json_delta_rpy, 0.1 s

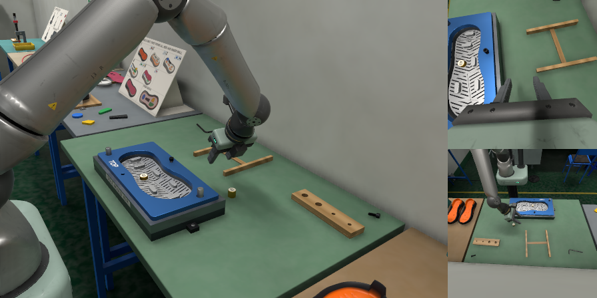R 598 160 97, 6 60 -80, 100 -10 0, 46. Base. Camera 54 -566 538, 55 72 -42, 80 -59 4

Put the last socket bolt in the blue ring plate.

{"arm": {"position": {"x": 19.0, "y": -24.0, "z": -0.3}, "rotation": {"roll": 0.0, "pitch": -0.2, "yaw": -4.6}}}
